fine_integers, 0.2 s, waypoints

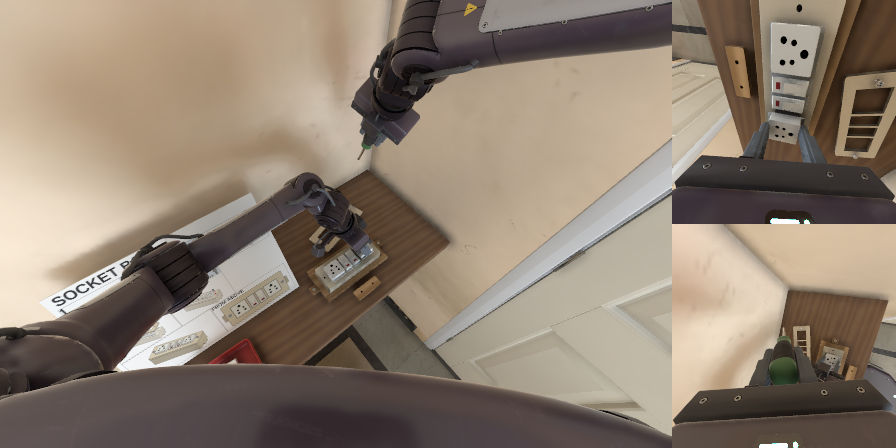R 621 -36 368, 43 14 -89, -47 -80 -36, 29. L 520 -36 68, 10 -37 -92, 75 64 -17, 41. Base. Head 4 57. Camera 128 5 774, 55 4 -84, 7 -100 0
62056,-3621,36843,-26951,8181,-5568,2873,52041,-3621,6827,11510,26157,-4406,4098,0,0,0,696,9874

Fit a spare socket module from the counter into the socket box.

62035,-3628,36874,-26945,8178,-5577,0,52071,-3600,6279,11504,26161,-4414,3152,-2,-2,-2,690,9873
